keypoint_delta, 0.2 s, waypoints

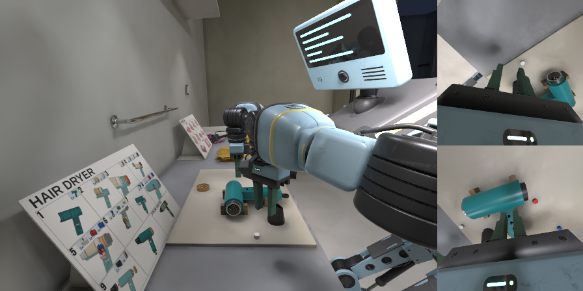R 59 295 771, 1 100 0, 14 0 99, 13. L 102 285 499, 1 100 0, -61 0 79, 31. Base. Camera 424, -1 23 97, 100 5 0

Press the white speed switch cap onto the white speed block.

R534478548495500500502500498 L494543529496500499499501501 B500500500
